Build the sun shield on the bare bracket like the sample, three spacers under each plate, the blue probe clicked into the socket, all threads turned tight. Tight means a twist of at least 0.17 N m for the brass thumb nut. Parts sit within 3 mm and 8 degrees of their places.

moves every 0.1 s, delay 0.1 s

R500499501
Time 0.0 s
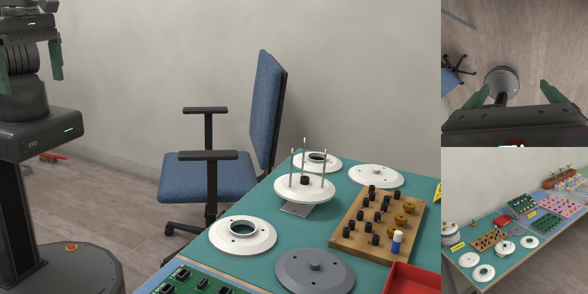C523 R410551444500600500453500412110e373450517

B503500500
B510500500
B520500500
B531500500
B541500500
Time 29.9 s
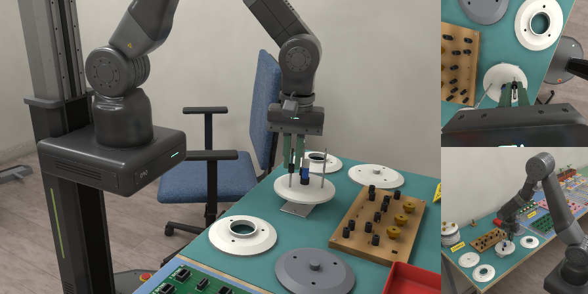C523 R538598448500600500403500523012e494462479

R499519500
R499508500
R499502501
hold
hold
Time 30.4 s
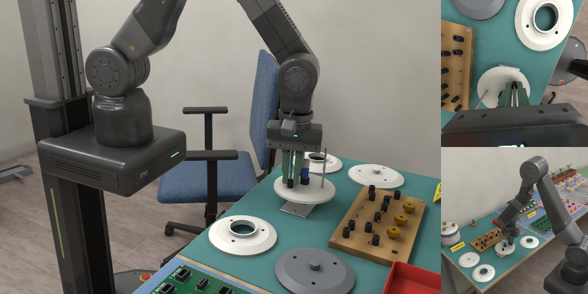C523 R538605448500600500403500523012e501467477

R499500500500500500509
hold
hold
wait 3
R499491500
R499476500
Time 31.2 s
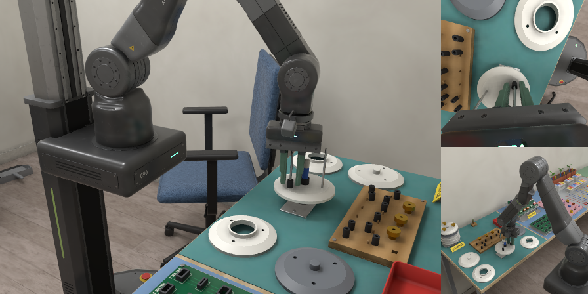C523 R538605448500600500403500523021e501467477

R499461500
R499451501
R500446499
R502445496
R509459486
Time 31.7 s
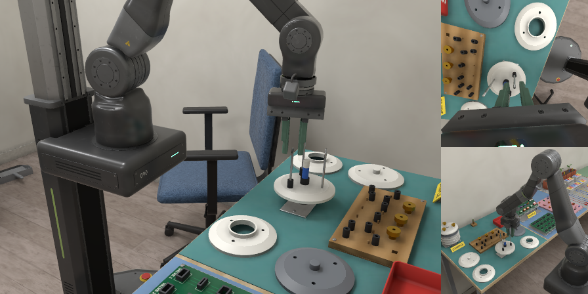C523 R538584447500600500403500523021e486457481

R519483471
R525509462
R526526461
R524535465
R521539467500500499500
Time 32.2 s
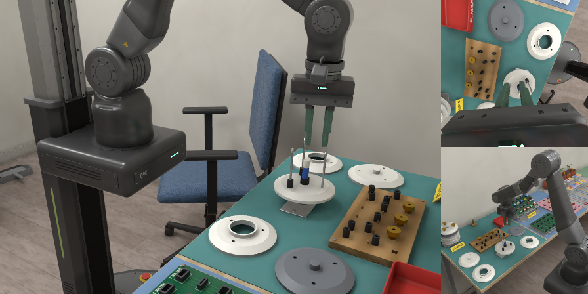C523 R548579433499600500403499523021e491461474

R520541470
R519543472
R515542477
R510538483
R505526491
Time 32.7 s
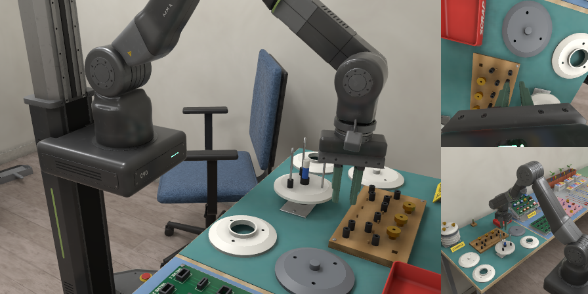C523 R559601417500600500403500523021e508479461

R502511497
hold
R499499501
hold
hold
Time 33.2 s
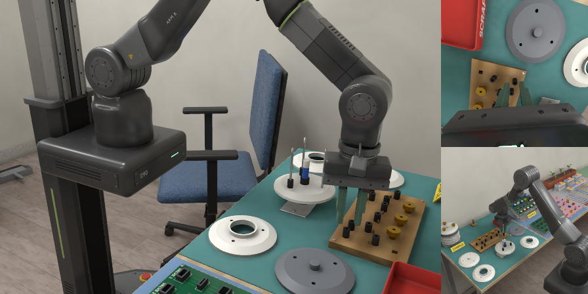C523 R560608414500600500403500523021e512483458

R498507501
R498513501
R498513501
R499508501
R499503501
hold
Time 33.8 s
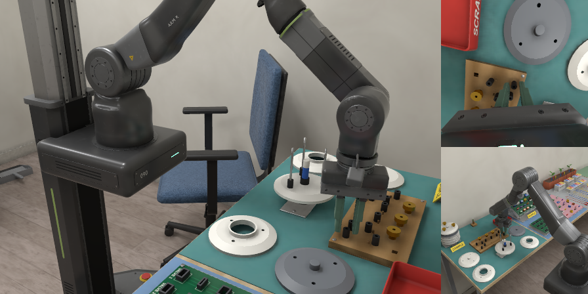C523 R560613414500600500403500523021e514486457

hold
R499500500500500500489
hold
hold
hold
hold
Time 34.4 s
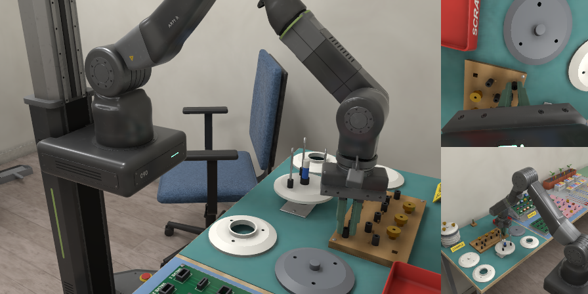C523 R560614414500600500403500523012e514486457

R500499501500500500497
R499492501
R499481501500499500500
R498469505500496500500
R498460512500491500500
R497457520500487500500
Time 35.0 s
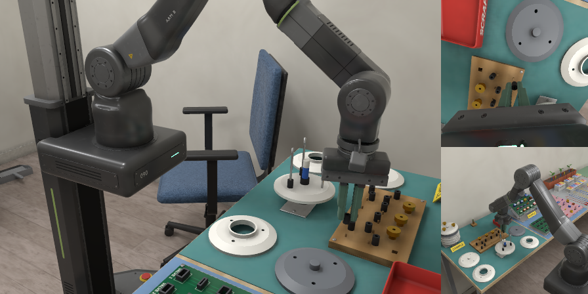C523 R560605416500600500402500519012e511482459

R495460527500484500500
R494464533500483500500
R494467536500482500500
R494469537500483500500
R493472539500484500500
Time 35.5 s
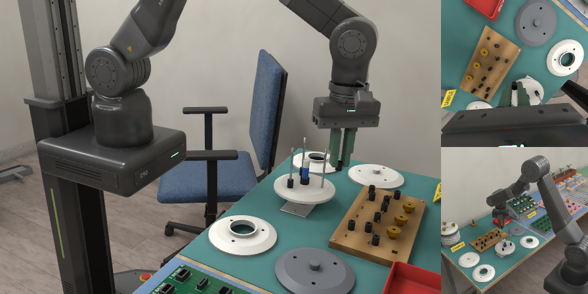C523 R557585432500600500401500488012e500468471

R493478536500487500500
R495487529501492500500
R497495518501496501500
R498498508
hold
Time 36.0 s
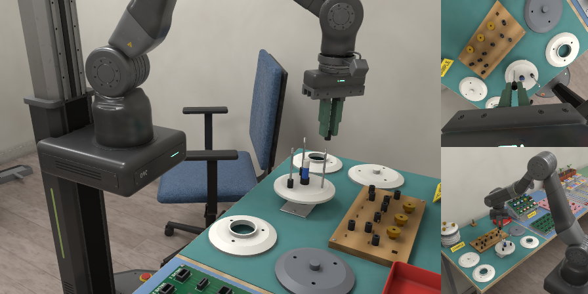C523 R555577447500600500404500471012e492460481

hold
hold
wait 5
R499506500
R500511500
R500511500
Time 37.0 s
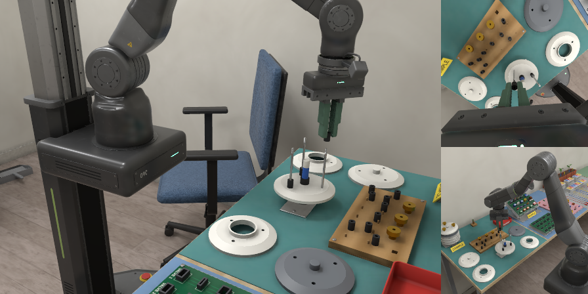C523 R555579447499600500404500471012e492461481

R499508500
R498507501
R499509500
R499517500
R499526500
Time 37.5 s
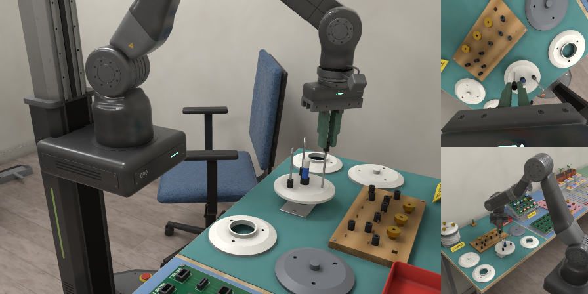C523 R555584447500600500404500471012e495463480

R499531500
R499532500
R499532501
R499530501
R499520500
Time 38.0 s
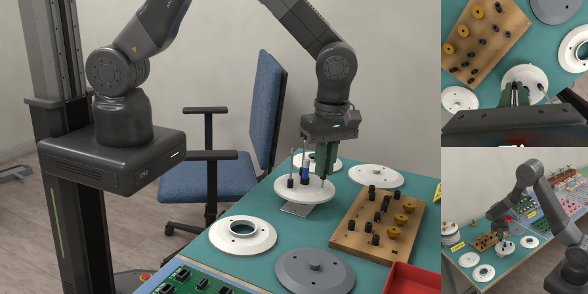C523 R555601447499600500404499471012e505470478

R499508500
R499502500
hold
hold
R499500500500500499509
hold
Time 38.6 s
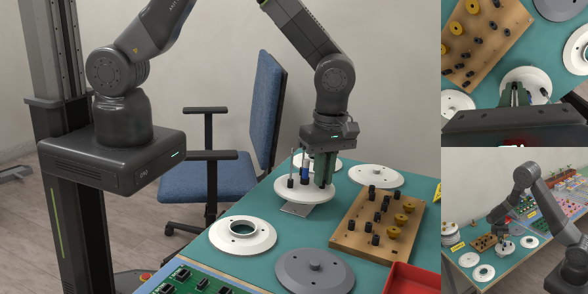C523 R555605447499600500404500471012e508473477

hold
hold
R499499500
hold
R499491500
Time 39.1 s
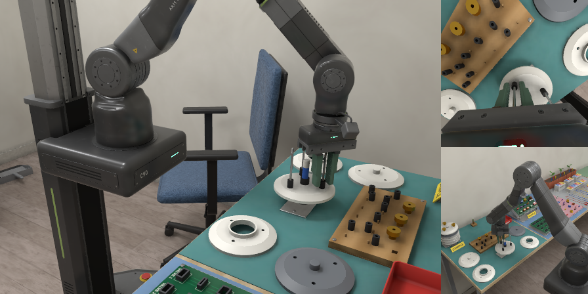C523 R555605447500600500404500471021e508473477

R499477500
R499462500
R499451500
R498446499500499500500
R495446498
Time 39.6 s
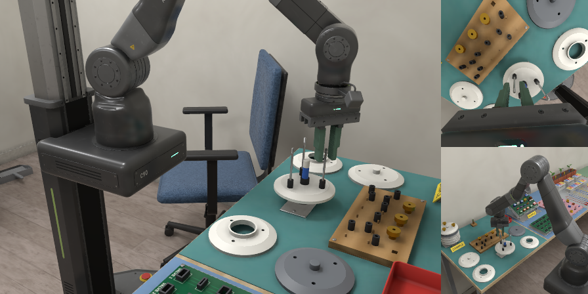C523 R555588447501600500404501471021e499465479

R485458491500498501500
R470478482500496501500
R459500475500495500500
R457516474500494500500
R459526475500493500500
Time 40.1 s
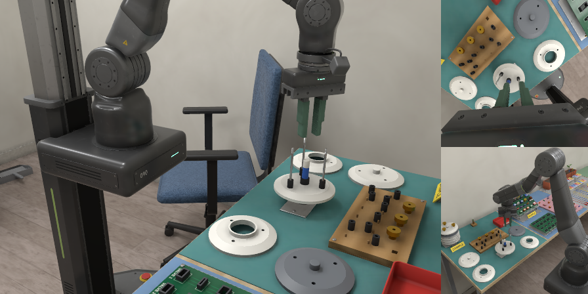C523 R542575438500600500406500465021e484457479

R461532476500493500500
R463534478499494500500
R464536479499494500500
R466538480500494500500
R468539481500495500500
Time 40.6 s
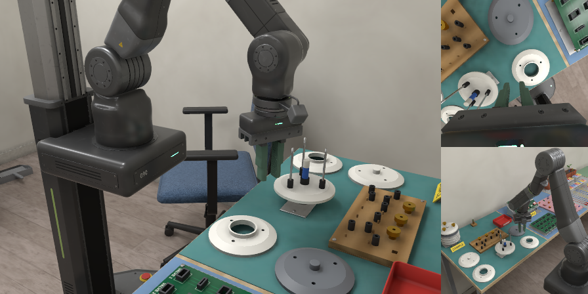C523 R522594426501600500411501454021e485459469

R474538484499496500500
R481535489499497501500
R489525494500498501500
R495511498500499500500
hold
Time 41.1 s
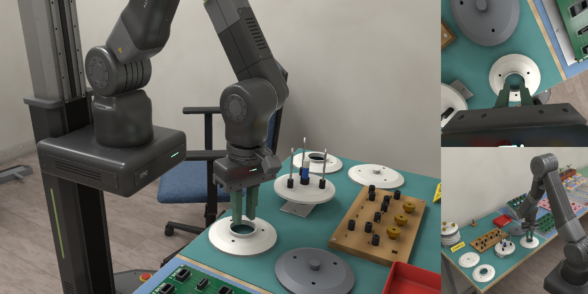C523 R511611419500600501414500448021e492469455

hold
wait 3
R499499501500500500540
R499499501500500500540
R499499501500500500540
R500500501500500500540
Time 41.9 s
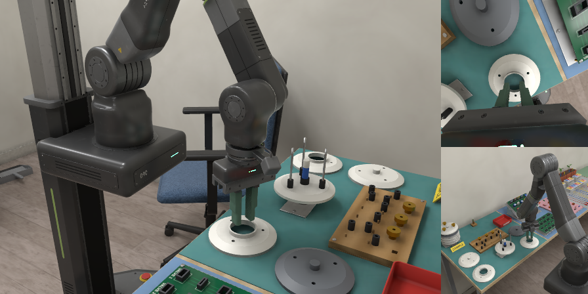C523 R511611419500600500414500448021e492469455

R500500501500500500537
hold
R499499501
hold
R499500501
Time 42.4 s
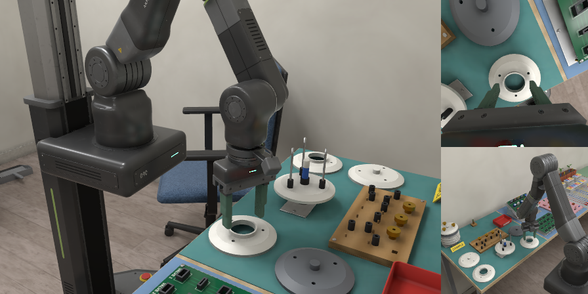C523 R511611420500600500414500448068e492469455

R499506501
R498512501
R499513501
R499509501
hold
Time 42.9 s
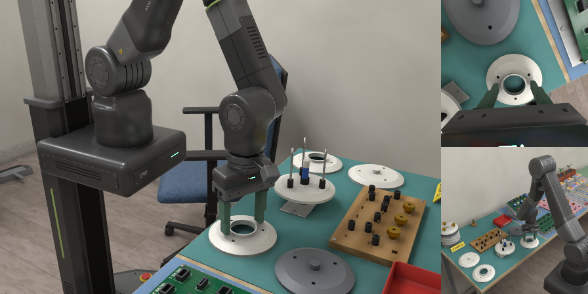C523 R511615420500600501414500448068e495472453

hold
hold
R500499501499500500482
hold
hold
